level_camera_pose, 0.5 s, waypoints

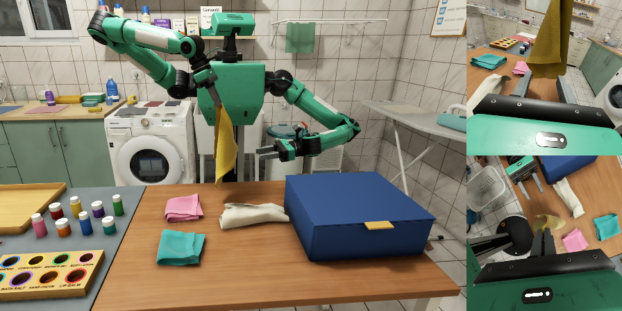R -55 208 983, 41 91 -7, -18 0 -98, 3. L 105 409 986, -98 10 -14, -15 -3 99, 50. Base. Camera 1391, 0 39 92, 100 0 0
R486552496541591493482500402003 L526602496402510486485497599050 B500500500

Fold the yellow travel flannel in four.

R486552497538591481456500410003 L523599495404519478477497597050
